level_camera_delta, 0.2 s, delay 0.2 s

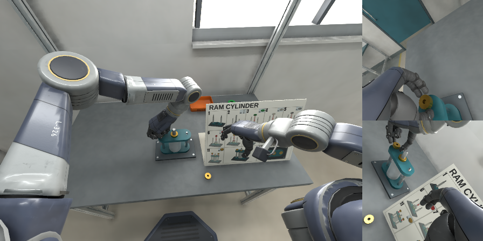R 193 446 255, 0 100 0, -57 0 82, 76, tips 14 1 124, 23 93 126, 6 93 126, -10 40 66, -22 39 59. L -87 492 340, 0 100 0, 93 0 36, 30, tips 16 -24 124, 24 -68 124, 6 -71 125, -10 -43 56, -22 -42 51. Base. Head -5 50. Camera 647, 0 77 64, 100 0 0

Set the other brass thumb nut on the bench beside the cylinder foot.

R500500500t500500500i500500500m500500500r500500500l500500500 L499500500500579500503t500501500i500497501m501499500r500503507l500502506 B500500500
